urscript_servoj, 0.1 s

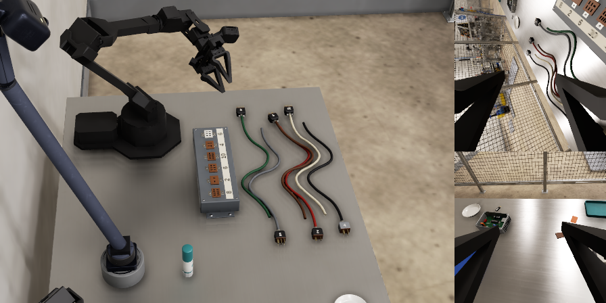R joints -43 -57 153 59 57 107, 291 -486 1060, 85 19 -49, 18 -98 -6, 66. L joints -35 -37 143 62 86 -16, 279 404 1076, 45 -76 -47, -24 40 -88, 54. Camera 94 -945 2159, 10 71 -70, 99 -11 4
servoj([-0.7556, -0.9921, 2.6676, 1.0220, 1.0034, 1.8619]) # right
rq_move(0) # right
servoj([-0.6073, -0.6540, 2.4973, 1.0817, 1.5009, -0.2714]) # left
rq_move(46) # left

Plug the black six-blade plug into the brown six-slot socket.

servoj([-0.3264, -0.4987, 2.4463, 1.1009, 1.3414, -0.5407]) # left
